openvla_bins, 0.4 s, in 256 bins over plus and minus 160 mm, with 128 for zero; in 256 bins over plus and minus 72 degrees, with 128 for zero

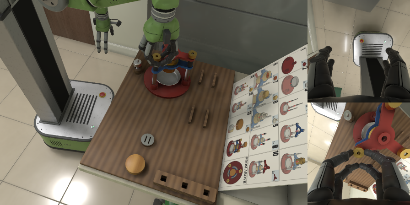R 14 -130 698, -6 58 81, 96 -19 20, 22, tips 19 -19 146, 18 20 146, -18 7 142, -18 -6 143. L -257 -328 1238, -6 58 81, -12 80 -58, 126, tips 18 74 147, 18 -74 147, -18 -74 147, -18 74 147. Base. Camera 1526, 6 -58 -81

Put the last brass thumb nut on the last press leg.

116 125 129 123 180 202 15 128 128 128 128 128 128 128 128 128 128 128 128 128 128 128 128 128 128 255 128 128 128 128 128 128 128 128 128 128 128 128 128 128 128
